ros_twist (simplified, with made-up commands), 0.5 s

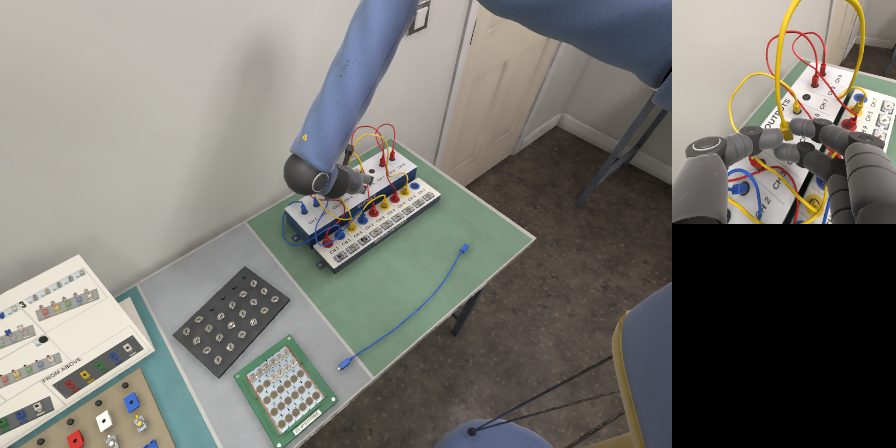R 643 -633 159, 2 -74 -67, -97 15 -20, 0, tips 0 -12 160, 15 15 162, -15 -1 156. Base. Camera 494 120 921, 15 -60 -79, -98 -20 -4

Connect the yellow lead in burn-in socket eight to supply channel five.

twist: {linear: {x: 0.001, y: -0.010, z: -0.049}, angular: {x: -0.01, y: 0.00, z: 0.00}}
gripper: {position: 0.000}
thumb: {thumb_x: 0.000, thumb_y: -0.009, thumb_z: 0.009}
index: {index_x: 0.000, index_y: 0.006, index_z: 0.006}
middle: {middle_x: 0.000, middle_y: 0.006, middle_z: 0.006}
cmd_vel: {linear: {x: 0.000, y: 0.000}, angular: {z: 0.002}}
